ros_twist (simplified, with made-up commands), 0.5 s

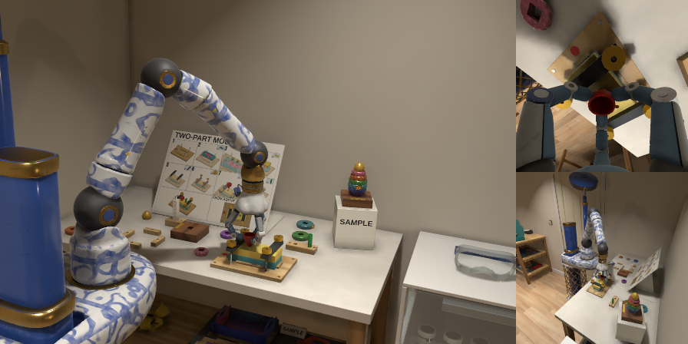R 396 -245 71, 0 1 -100, 35 -94 -1, 31, tips 0 -25 132, 20 11 132, -19 11 132. Base. Camera -926 -797 708, 89 36 -29, 39 -92 4

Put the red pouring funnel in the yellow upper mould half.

twist: {linear: {x: 0.000, y: 0.000, z: -0.007}, angular: {x: 0.00, y: 0.00, z: 0.00}}
gripper: {position: 0.016}
thumb: {thumb_x: 0.000, thumb_y: -0.002, thumb_z: 0.003}
index: {index_x: 0.000, index_y: 0.000, index_z: 0.000}
middle: {middle_x: 0.000, middle_y: 0.000, middle_z: 0.000}
cmd_vel: {linear: {x: 0.000, y: 0.000}, angular: {z: 0.000}}
